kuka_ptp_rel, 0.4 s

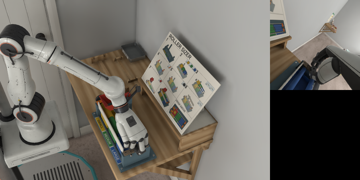R joints 27 -2 127 -58 46 71, 452 -301 122, 0 1 -100, 22 -98 -1, 22, tips 23 45 176, 34 88 178, 9 88 178, -14 61 80, -31 59 72. Torso joints 454. Base. Camera 135 -995 1232, 28 65 -71, 92 -39 2

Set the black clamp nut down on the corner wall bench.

PTP_REL {A1 -5.00, A2 13.24, A3 -15.66, A4 -3.93, A5 35.00, A6 20.77}
GRIP(22.3)
SET_thumb({thumb_x -1.5, thumb_y -3.6, thumb_z 0.6})
SET_index({index_x 0.3, index_y -1.6, index_z 0.2})
SET_middle({middle_x 0.0, middle_y -0.9, middle_z 0.2})
SET_ring({ring_x 0.5, ring_y -2.4, ring_z 10.6})
SET_little({little_x 0.4, little_y -3.0, little_z 9.6})
